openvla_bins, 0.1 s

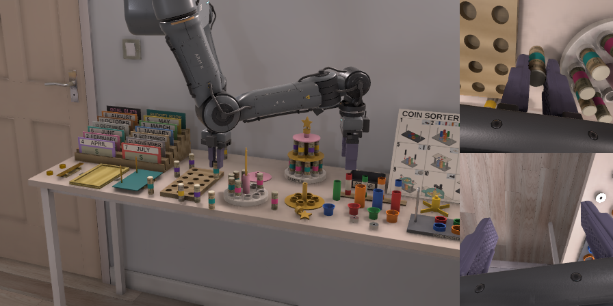R 318 15 1608, 1 95 32, 9 -32 94, 94. L -48 38 2118, 0 94 33, 90 14 -41, 19. Base. Camera 824, -1 -95 -32

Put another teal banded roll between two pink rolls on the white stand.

128 128 128 128 128 128 255 132 123 125 128 114 123 47 128 128 128
